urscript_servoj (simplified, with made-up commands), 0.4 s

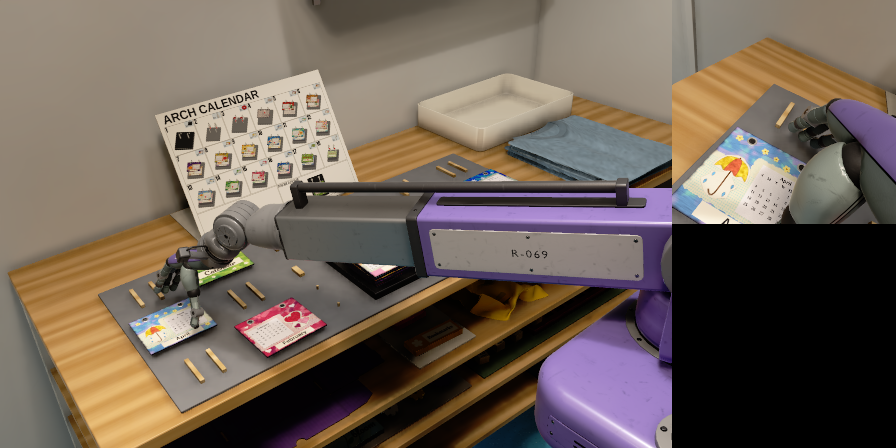R joints -25 80 198 2 -36 29, 768 377 51, 2 36 -93, 100 3 3, 93, tips 15 -16 119, 22 110 116, 4 111 119, -13 111 116, -29 107 95. Torso joints 687. Base. Camera -208 730 785, 69 -51 -51, -62 -78 -6
servoj([-0.4418, 1.3968, 0.198, 0.0308, -0.6370, 0.5147])
rq_move(0)
set_thumb([0.015, -0.016, 0.119])
set_index([0.022, 0.110, 0.116])
set_middle([0.004, 0.111, 0.119])
set_ring([-0.013, 0.111, 0.116])
set_little([-0.029, 0.107, 0.095])
set_torso([0.687])
set_base([0.000, 0.000, 0.0000])

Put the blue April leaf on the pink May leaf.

servoj([-0.4436, 1.3570, 0.200, 0.0140, -0.5965, 0.5206])
set_index([0.021, 0.109, 0.116])
set_ring([-0.013, 0.112, 0.116])
set_little([-0.028, 0.107, 0.095])
